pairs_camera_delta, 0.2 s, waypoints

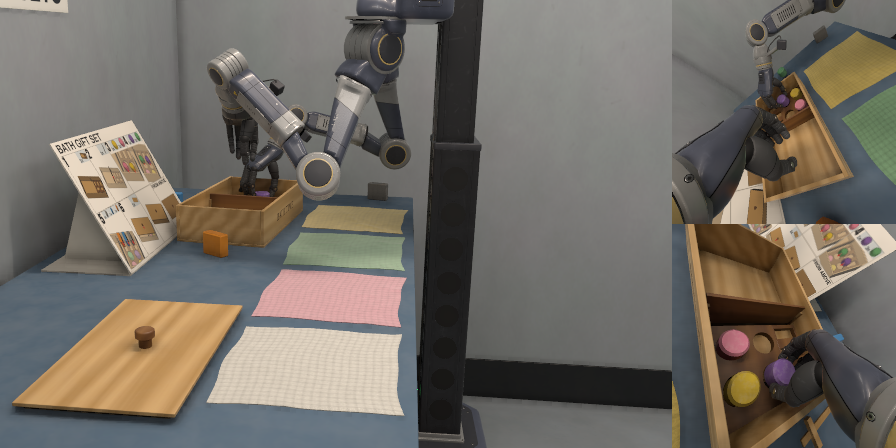R -204 -80 1943, -2 97 25, -82 13 -55, 38, tips 16 20 124, 22 73 126, 4 74 125, -12 67 122, -28 90 109. L -207 -157 1646, -2 97 26, -10 25 -96, 30, tips 15 -24 124, 21 -69 125, 4 -69 125, -12 -70 121, -27 -72 109. Base. Camera 475, 2 -97 -26

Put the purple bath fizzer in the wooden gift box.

R: position x=+0 y=+5 z=+2 grip=-15 thumb thumb_x=+1 thumb_y=+16 thumb_z=-3 index index_x=-1 index_y=-11 index_z=-2 middle middle_x=+0 middle_y=-6 middle_z=-2 ring ring_x=-1 ring_y=+0 ring_z=+0 little little_x=+0 little_y=+0 little_z=+0 | L: position x=+0 y=+0 z=+0 thumb thumb_x=+0 thumb_y=+0 thumb_z=+0 index index_x=+0 index_y=+0 index_z=+0 middle middle_x=+0 middle_y=+0 middle_z=+0 ring ring_x=+0 ring_y=+1 ring_z=+0 little little_x=+0 little_y=-1 little_z=+0
